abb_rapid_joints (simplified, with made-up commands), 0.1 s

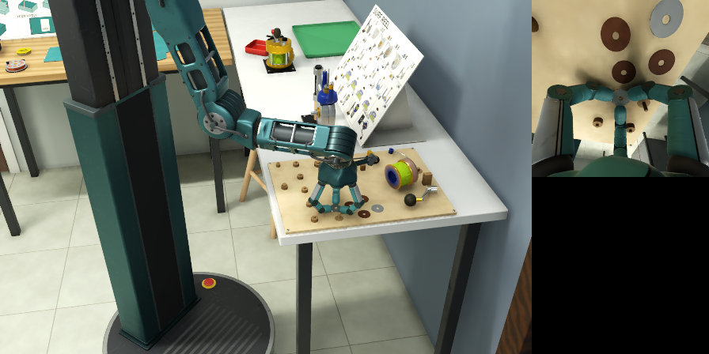R joints -17 12 78 39 -97 82, 397 170 6, 0 -1 -100, 47 -88 0, 24, tips 0 -20 136, 18 10 137, -18 10 136. Torso joints 745. Base. Camera 910 -818 883, -48 66 -57, 82 57 -3
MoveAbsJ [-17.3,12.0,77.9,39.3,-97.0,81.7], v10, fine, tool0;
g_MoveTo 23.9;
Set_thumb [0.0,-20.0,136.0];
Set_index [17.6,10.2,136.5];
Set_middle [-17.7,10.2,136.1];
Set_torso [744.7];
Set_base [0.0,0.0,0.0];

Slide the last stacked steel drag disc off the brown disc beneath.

MoveAbsJ [-17.3,12.0,77.8,39.2,-96.9,81.6], v10, fine, tool0;
g_MoveTo 9.2;
Set_thumb [0.0,-17.7,134.8];
Set_index [13.1,7.5,134.1];
Set_middle [-14.0,7.4,134.0];
